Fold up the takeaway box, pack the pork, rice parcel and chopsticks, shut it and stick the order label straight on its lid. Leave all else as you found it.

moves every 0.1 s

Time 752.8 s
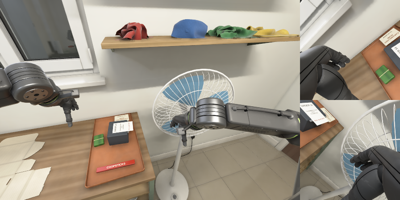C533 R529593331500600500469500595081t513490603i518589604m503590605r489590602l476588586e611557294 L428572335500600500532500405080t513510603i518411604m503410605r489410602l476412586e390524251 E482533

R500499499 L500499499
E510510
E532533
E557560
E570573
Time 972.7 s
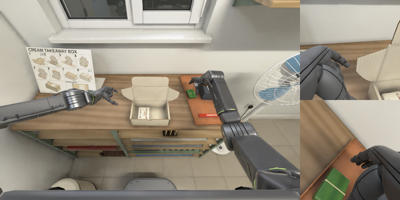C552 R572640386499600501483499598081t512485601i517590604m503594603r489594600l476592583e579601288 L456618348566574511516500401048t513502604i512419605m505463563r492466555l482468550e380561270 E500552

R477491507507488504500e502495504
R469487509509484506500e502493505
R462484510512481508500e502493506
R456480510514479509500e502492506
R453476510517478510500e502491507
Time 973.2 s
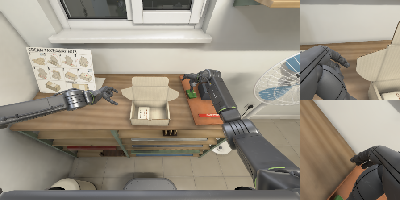C552 R559635390490599512463485592081t512485601i517591604m503594603r489594600l476592583e580599290 L456618348566574511516500401048t513502604i512419605m505463563r492466555l482468550e380561270 E500552

R451473510519479512500e503490507
R451469510522480513500e503489507
R454468509523483514500e503489509
R459467509523486515500e504488508
R467468510522491515500e504487508
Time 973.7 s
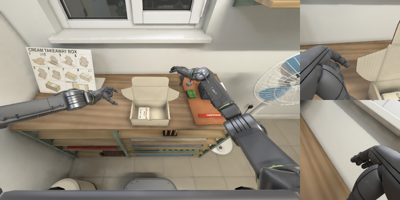C552 R540624395469589534446454570081t512485601i517591603m503594603r489594600l476592583e582595292 L456618348566574511516500401048t513502604i512419605m505463563r492466555l482468550e380561270 E500552

R476471512521497514500e504487508
R487476514519504512500e505486508
R500481517515510509500e505486506
R512489518511515507500e505487506
R524497519506520503500e506487505
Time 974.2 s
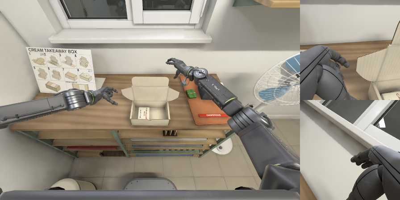C552 R534614402459572556457431558081t512485601i517591603m503594603r489594600l476592583e584589295 L456618348566574511516500401048t513502604i512419605m505463563r492466555l482468550e380561270 E500552

R534508517501523500500e507487504
R542519513495525496500
R548530507489525493500e508487503
R550538500483524490500e508487503
R552540493479523489500e509486503
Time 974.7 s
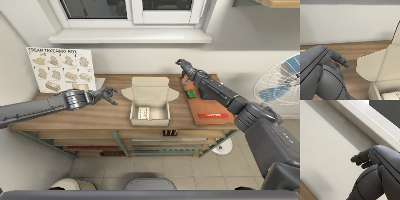C552 R551622408482577561475437573081t512485601i517591603m503594603r489594600l476592583e588584296 L456618348566574511516500401048t513502604i512419605m505463563r492466555l482468550e380561270 E500552

R550535487476520490500e510486502
R545529481475517492500e511485500
R538523476474513495500e512485500
R529520472474509497500e511486499
R522517470475506499500e510488499
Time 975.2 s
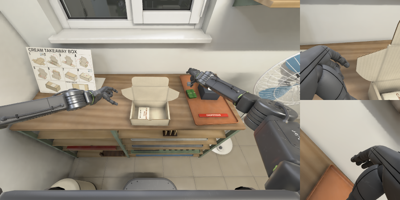C552 R569634401502594534489466593081t512485601i517592603m503594603r489594600l476592583e593579295 L456618348566574511516500401048t513502604i512419605m505463563r492466555l482468550e380561270 E500552

R514515469476502500500
R509511471478500501500
R505509473481498502500
R503506478485498502500
R501504482489498502500
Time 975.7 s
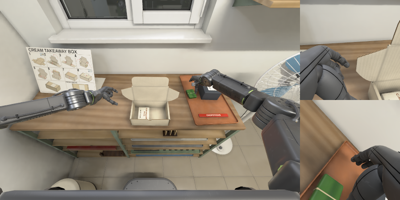C552 R573640389501600506490494599081t512485601i517592603m503594603r489594600l476592583e597576294 L456618348566574511516500401048t513502604i512419605m505463563r492466555l482468550e380561270 E500552

R500502488
R500500493496499501500
hold
R500499498
hold
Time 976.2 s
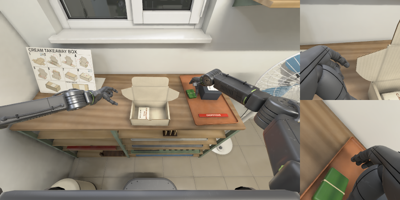C552 R573640386500600500488500599081t512485601i518592603m503594603r489594600l476592583e597575294 L456618348566574511516500401048t513502604i512419605m505463563r492466555l482468550e380561270 E500552

hold
R499511498500499500500
R499522498
R499529498500498500500i500501499
R499528499i500501499
R500526498
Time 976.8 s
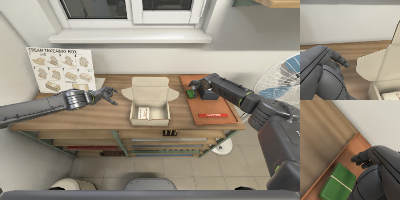C552 R573648386500600500487500599081t512485601i517591603m503594603r489594600l476592583e594579294 L456618348566574511516500401048t513502604i512419605m505463563r492466555l482468550e380561270 E500552

R500522499i500503498
R500515498
hold
hold
Ri501505497
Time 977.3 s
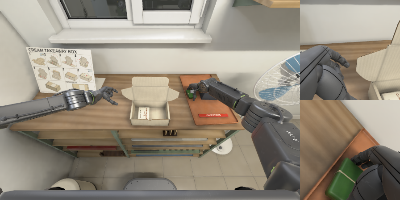C552 R573654386500600500486500599081t512485601i517591603m503594603r489594600l476592583e591582295 L456618348566574511516500401048t513502604i512419605m505463563r492466555l482468550e380561270 E500552

Ri501506497
R500500499i501506496
Ri500502498
Ri500501499
Rt500502501i500494502m500496501r500497502l500494504
Rt500504502i500493502m500494502r500494502l500493505
Ri500499501r500494502
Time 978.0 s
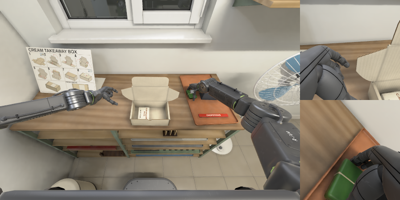C552 R573654386500600500486500599081t512487601i518586605m503591604r489592602l476588586e591582295 L456618348566574511516500401048t513502604i512419605m505463563r492466555l482468550e380561270 E500552

Rt500503502m500496501r500494501
Rt500503501m500495500r500495500
Rt500503501m500495500r500495500
Rt500504501m500494500r500496500
Rt500507501m500494500r500495500
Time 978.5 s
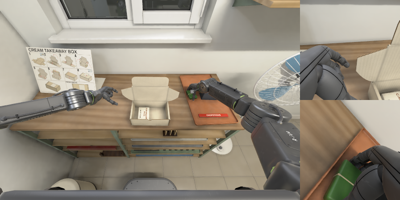C552 R573654386500600500486500599081t512491603i518587605m503583605r489583602l476585587e591582295 L456618348566574511516500401048t513502604i512419605m505463563r492466555l482468550e380561270 E500552

Rt500504501m500494500r500495500l500502499
Rm500495500r500495500l500503498
Rt500507502i500497501m500498501r500499500
Rt500517502i500493502m500497500r500499500l500499501
Rt500526501i500489502m500495500r500498500l500498501
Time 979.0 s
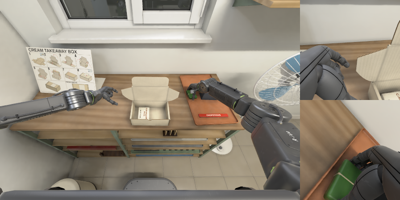C552 R573654386500600500486500599075t513495605i518585606m503580605r489581602l477586587e591582295 L456618348566574511516500401048t513502604i512419605m505463563r492466555l482468550e380561270 E500552

Rt500524501m500493500r501496500
Rt499521501i500491502m500491500r501495501l500501500
Rr501494501l500504498
Rl500503499
Rm501491500r500495500l500499501
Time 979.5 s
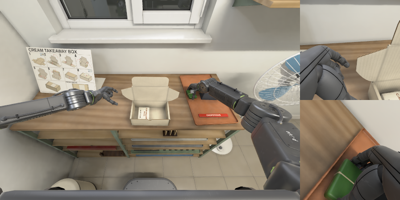C552 R573654386500600500487500599072t513498605i518584606m503581605r489581602l477587586e591582295 L456618348566574511516500401048t513502604i512419605m505463563r492466555l482468550e380561270 E500552

Rt498521501m501492500l499500500
hold
R500497498l500499501
R500485498
R500469498e514483499
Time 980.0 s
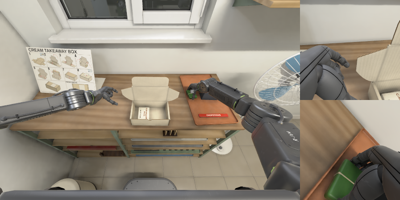C552 R573653386500600500486500599072t513497605i518583606m503581605r489581602l476585587e592582295 L456618348566574511516500401048t513502604i512419605m505463563r492466555l482468550e380561270 E500552

R500450499e520474498
R499439497
R493441486
R486449472500501500500
R478466457
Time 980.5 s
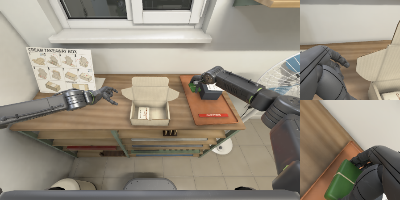C552 R571633383500600500487500599072t512497605i518583606m503581605r489581602l476585588e602572292 L456618348566574511516500401048t513502604i512419605m505463563r492466555l482468550e380561270 E500552

R472481446
R468491439500501500500
R466496436
R466498435499502501500e516501480
R466499435e512501484
